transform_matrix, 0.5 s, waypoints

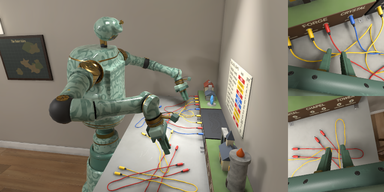R 460 -414 163, 35 0 -94, -1 -100 0, 24. L 539 339 78, 39 -25 -89, -54 -84 -1, 24. Base. Camera 518 -1057 641, -20 91 -36, 98 20 -5
right matrix: 0.938 -0.012 0.345 0.460 -0.011 -1.000 -0.005 -0.414 0.345 0.001 -0.938 0.163; gripper: 0.024
left matrix: 0.741 -0.543 0.394 0.539 -0.485 -0.839 -0.246 0.339 0.465 -0.008 -0.885 0.078; gripper: 0.024
base: 0.000 0.000 0.000

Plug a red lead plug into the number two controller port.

right matrix: 0.938 -0.012 0.345 0.461 -0.011 -1.000 -0.005 -0.414 0.345 0.000 -0.938 0.163
left matrix: 0.362 -0.915 0.181 0.473 -0.820 -0.404 -0.405 0.166 0.444 -0.002 -0.896 0.069
